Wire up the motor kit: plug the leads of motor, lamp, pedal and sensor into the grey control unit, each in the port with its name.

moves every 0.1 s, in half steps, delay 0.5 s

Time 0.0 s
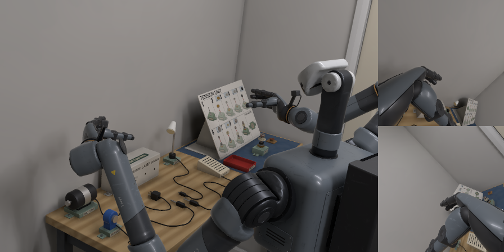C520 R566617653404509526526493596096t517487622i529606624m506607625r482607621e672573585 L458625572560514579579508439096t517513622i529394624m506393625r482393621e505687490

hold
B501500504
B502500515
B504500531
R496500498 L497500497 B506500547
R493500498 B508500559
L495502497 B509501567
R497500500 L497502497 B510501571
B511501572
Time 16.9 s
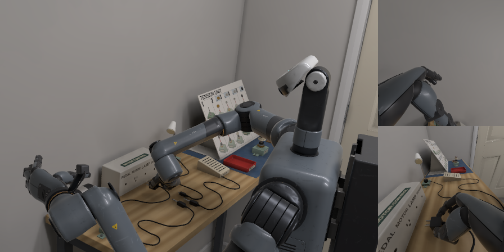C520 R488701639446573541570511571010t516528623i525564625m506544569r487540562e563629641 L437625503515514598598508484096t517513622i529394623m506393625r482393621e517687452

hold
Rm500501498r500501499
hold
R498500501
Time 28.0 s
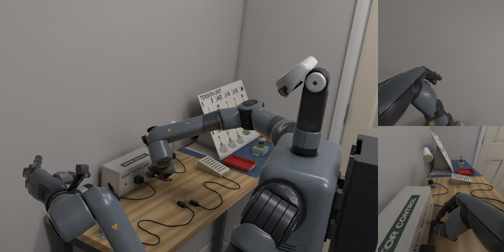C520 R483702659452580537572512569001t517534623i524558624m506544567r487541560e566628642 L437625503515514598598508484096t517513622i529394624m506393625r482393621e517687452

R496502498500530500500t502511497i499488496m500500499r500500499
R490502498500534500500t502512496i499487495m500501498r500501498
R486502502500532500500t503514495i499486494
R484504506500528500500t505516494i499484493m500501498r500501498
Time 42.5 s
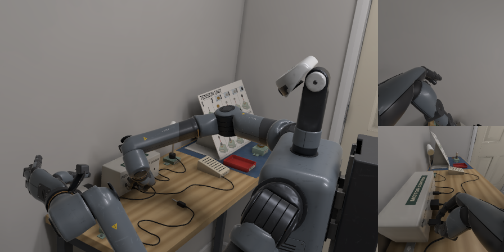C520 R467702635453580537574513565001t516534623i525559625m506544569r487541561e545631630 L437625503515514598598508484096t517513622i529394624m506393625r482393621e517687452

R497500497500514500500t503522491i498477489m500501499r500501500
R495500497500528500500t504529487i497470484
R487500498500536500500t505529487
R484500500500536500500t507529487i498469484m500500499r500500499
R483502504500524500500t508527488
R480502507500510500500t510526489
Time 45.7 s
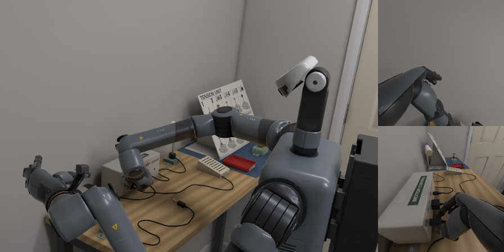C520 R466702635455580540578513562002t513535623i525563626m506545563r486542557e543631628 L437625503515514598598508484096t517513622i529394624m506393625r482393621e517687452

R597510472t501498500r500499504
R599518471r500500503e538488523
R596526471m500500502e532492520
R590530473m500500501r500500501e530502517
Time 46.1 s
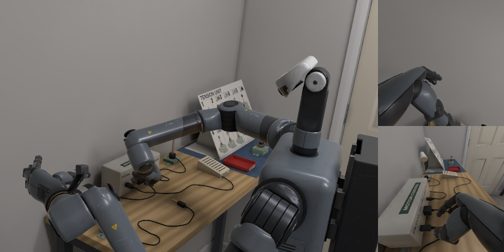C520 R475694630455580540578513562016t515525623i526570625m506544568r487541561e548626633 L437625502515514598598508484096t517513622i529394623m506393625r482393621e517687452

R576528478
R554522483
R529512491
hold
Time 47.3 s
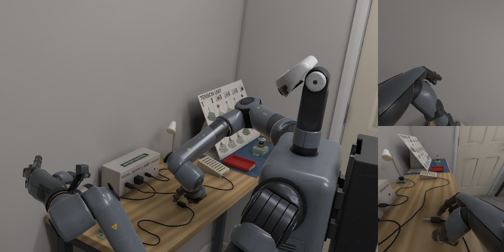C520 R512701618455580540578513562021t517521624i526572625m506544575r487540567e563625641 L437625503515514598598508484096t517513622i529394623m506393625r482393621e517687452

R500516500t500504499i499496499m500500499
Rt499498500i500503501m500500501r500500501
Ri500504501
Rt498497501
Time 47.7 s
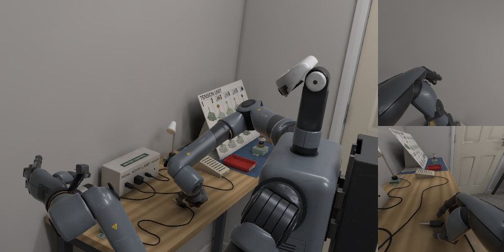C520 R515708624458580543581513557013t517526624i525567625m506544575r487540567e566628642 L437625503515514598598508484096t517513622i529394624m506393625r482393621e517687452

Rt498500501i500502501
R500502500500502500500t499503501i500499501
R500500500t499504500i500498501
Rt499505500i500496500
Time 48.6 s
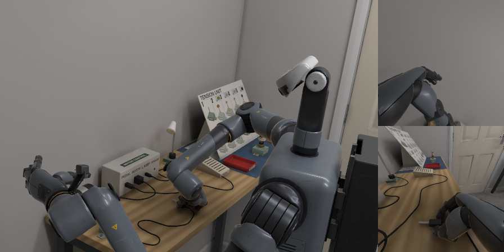C520 R515711624458579544582513555007t518530624i525562625m506544575r487540566e565630642 L437625502515514598598508484096t517513622i529394623m506393625r482393621e517687452

R495480504t500513496i499490496m500500497r500500497
R492456509i499490496
R489440530500498500500t502508498i500492498m500500497r500500497
R490444553500496500500t503504499i500495498m500500497r500500497
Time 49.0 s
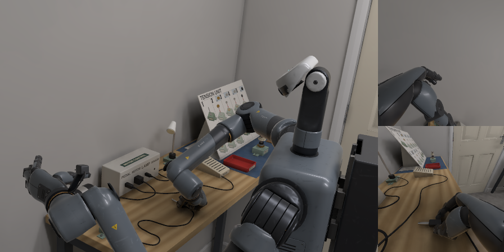C520 R515711624458579544582513556004t517531625i525559626m506544575r487540566e565630642 L437625502515514598598508484096t517513622i529394623m506393625r482393621e517687452

R492466577500492500500m500500497
R495490593500490500500m500500497r500501498
R496500600501490502500t502506498
R494502597501490502500t501508498i499494498m500500498r500501498
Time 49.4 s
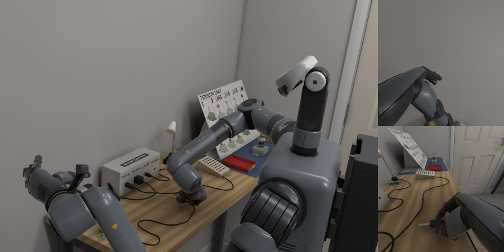C520 R514705626458580543582513556001t515534624i525559625m506544572r487540564e566627642 L437625503515514598598508484096t517513622i529394624m506393625r482393621e517687452

R479506586500492500500t501509498i499492498m500500498r500501498
R464512572500494500500i499491497m500500497r500501498
R456514550t502510497i499490496r500501498
R459512532t503511497i499489496m500501498r500501498
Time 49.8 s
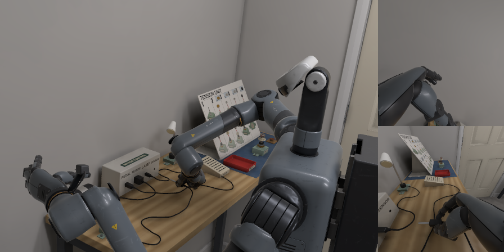C520 R512699644455580540578513561003t517532624i525559625m506544568r487541561e577619645 L437625503515514598598508484096t517513622i529394623m506393625r482393621e517687452

R470506517
R484502509t503510497i499491497m500501499
R490498503t502508498i499492498
R494498502t502505499i499495499
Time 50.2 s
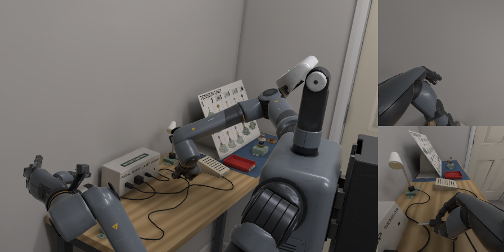C520 R507701661453580538575513565002t516533624i525559625m506544566r487542558e583617646 L437625503515514598598508484096t517513622i529394623m506393625r482393621e517687452

R496500501m500499502r500499502
hold
Rm500499503r500499502
hold
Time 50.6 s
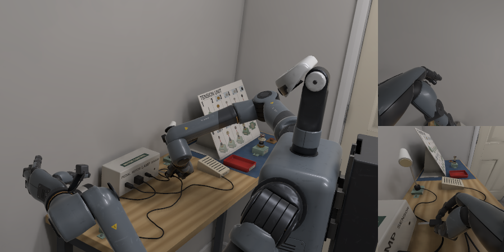C520 R501702665453580538575513565002t517533624i525559625m506545564r486543557e578620646 L437625503515514598598508484096t517513622i529394624m506393625r482393621e517687452

hold
hold
R489500509
R480500517502498499500
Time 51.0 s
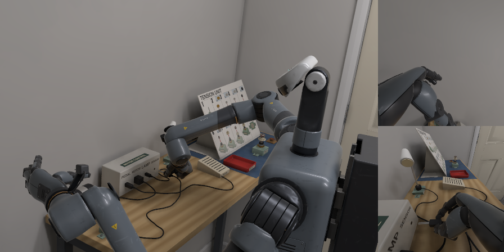C520 R500702665453580538575513565002t517533624i525559625m506544566r487542559e578620645 L437625503515514598598508484096t517513622i529394624m506393625r482393621e517687452

R479500515
R485500510
R488500508
R490500506
R493500504
hold
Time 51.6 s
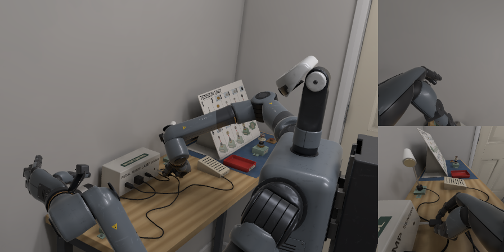C520 R498702667453580538574513566002t517532624i525559625m506544567r487542559e576621645 L437625503515514598598508484096t517513622i529394624m506393625r482393621e517687452

hold
hold
R500500500500510500500t502510497i499491496r500500501e486498496
R497500500500520500500t503514495i499486494m500500499r500500501
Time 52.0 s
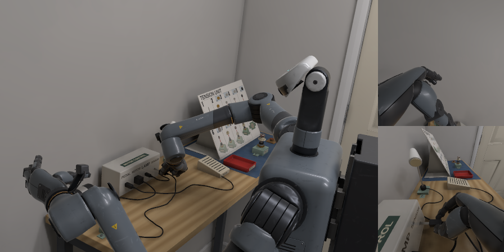C520 R495702669453580538574512566002t517532624i525559625m506544567r487542559e574621645 L437625503515514598598508484096t517513622i529394624m506393625r482393621e517687452

R490500501500522500500t503515495i499486494m500501498r500500499
R485500504500522500500r500501498
R482498507500522500500m500501498
R479498510500520500500t506517495i499483493r500501498
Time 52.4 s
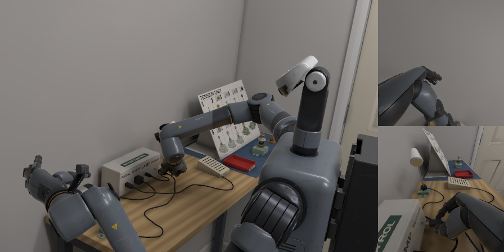C520 R495703669453580538575512565002t517532624i525559625m506544567r487542559e574622645 L437625503515514598598508484096t517513622i529394624m506393625r482393621e517687452

R476500512500516500500t507520493i498480491
R478502514500510500500t508523492i498477489m500500499
R478502514501506502500t509524491i498474487
R479504515500506500500t511526489i498471485
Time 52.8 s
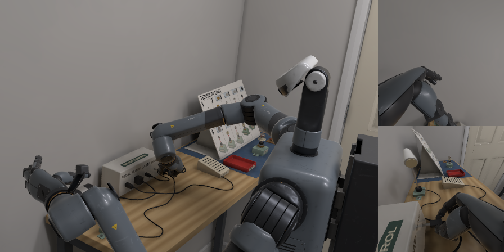C520 R493703670461580545585512552001t515534623i525558625m506545565r487542558e568623643 L437625503515514598598508484096t517513622i529394624m506393625r482393621e517687452

R482504513t512527488i498470483
R480504514
R482504513i498470484
hold
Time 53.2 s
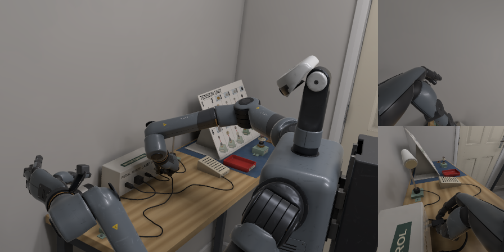C520 R490702672465580549590512543000t513536623i525558625m506545564r486543557e562626641 L438625502515514598598508484096t517513622i529394624m506393625r482393621e517687452

hold
Rt514526489
R492504506
R489504509
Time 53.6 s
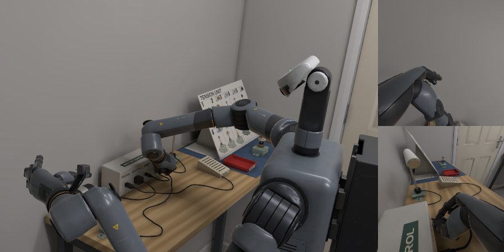C520 R488702673467580550591512541000t512537622i525558625m506545564r486543557e559627639 L438624502515514598598508484096t517513622i529394624m506393625r482393621e517687452

R483504511
hold
Rt515526488i498469483
hold
hold
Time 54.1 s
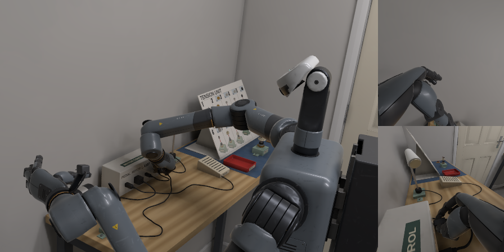C520 R487702673467580550591512541000t513537622i525559625m506545564r486543557e558627639 L438625502515514598598508484096t517513622i529394623m506393625r482393621e517687452

R495502507501486502500t515521492i498474487
R502502506501472502500t514517494i498477489
R507502505500466503500t512514495i498480491
R508500501498470501500t510513496i498482493
R507500499500482500500t509513496i499484494
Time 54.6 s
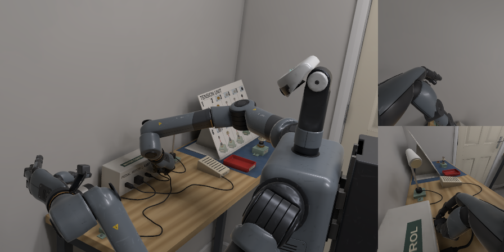C520 R487702673467580550591512541000t513538622i525559625m506545564r486543557e558627639 L438624502515514598598508484096t517513622i529394623m506393625r482393621e517687452

Rt507513496i498486494
R502498499 L500500500
Rt506512496i499487495
Rt504509498i499490497
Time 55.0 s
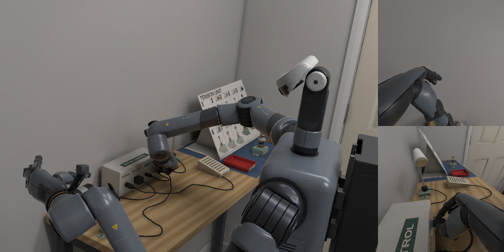C520 R488702673458580543581513557001t516535623i525558625m506545564r486543557e564625642 L437625503515514598598508484096t517513622i529394623m506393625r482393621e517687452

R503498500t502503499i500497499
R503500500500498500500t500499500i500501500
R500500500
R502496499t500499500i500502500
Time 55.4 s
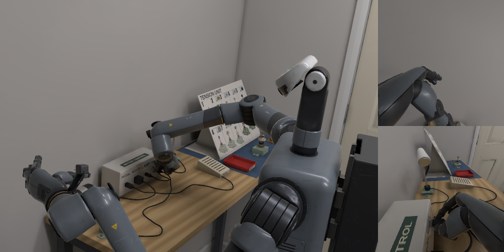C520 R488702673456580541578512561002t517534624i525558625m506545564r486543557e567623643 L437625503515514598598508484096t517513622i529394624m506393625r482393621e517687452

R511480491t500498500i500502500
R523462483t500495500i500506500m500500502r500499501
R528450474t500490500i501511500m500499505r500499505
R524442461t500486500i501515500m500498507r500497507
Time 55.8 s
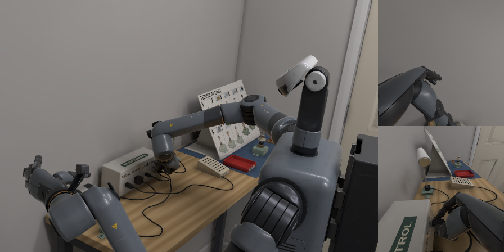C520 R489702673455580540578512562004t517532624i525560625m506545564r486543557e567623643 L437625503515514598598508484096t517513622i529394623m506393625r482393621e517687452

R515438443t500483500i502517500m500499508r500498507 L500500497
R504438431t500486500i501514500r500499505
R499436425i501508500m500501504r500500503
R500438426m500500502r500500502
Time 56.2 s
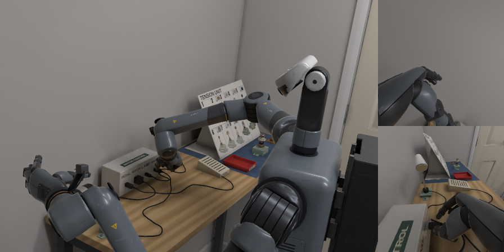C520 R492697671455580540578512562009t517528624i525563625m506545564r486542557e570621644 L437625503515514598598508484096t517513622i529394624m506393625r482393621e517687452

R501448439
R499462456m500500501
R499480477
hold
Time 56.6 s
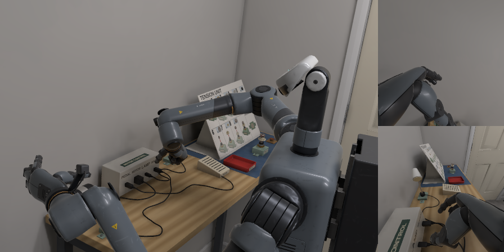C520 R494684658455580540578513562035t517511624i527582625m506544573r487540565e574615644 L437625503515514598598508484096t517513622i529394623m506393625r482393621e517687452

hold
hold
hold
hold
